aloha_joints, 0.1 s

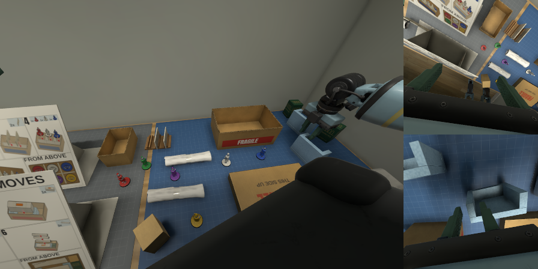R joints 127 99 -103 100 -93 89 -81, 346 -612 98, 0 -1 -100, -99 14 0, 36. L joints 149 32 -89 73 -67 115 -133, 517 223 427, 0 0 -100, 0 -100 0, 110. Torso joints 416. Base. Head -26 46. Camera 181 -35 503, 63 -30 -72, -44 -90 0
[2.599, 0.554, -1.550, 1.270, -1.168, 2.015, -2.329, 1.00, 2.217, 1.729, -1.800, 1.742, -1.616, 1.546, -1.411, 0.33, 0.416, 0.000, 0.000, 0.000, -0.451, 0.800]

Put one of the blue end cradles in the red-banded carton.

[2.600, 0.555, -1.550, 1.270, -1.167, 2.015, -2.329, 1.00, 2.189, 1.726, -1.824, 1.740, -1.621, 1.492, -1.410, 0.33, 0.416, 0.000, 0.000, 0.000, -0.451, 0.800]
